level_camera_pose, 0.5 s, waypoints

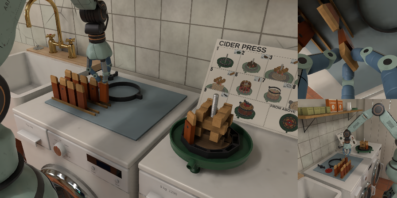R -175 388 912, 4 100 6, 100 -4 -7, 14, tips 0 -15 146, 12 7 147, -12 9 147. Base. Camera 523, 1 46 89, 100 -1 0
R456597478504600506600496493014t500500500i500500500m500500500 B500500500

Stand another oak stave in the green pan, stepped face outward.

R501587456507600505595495470000t500502499i492496496m506501498
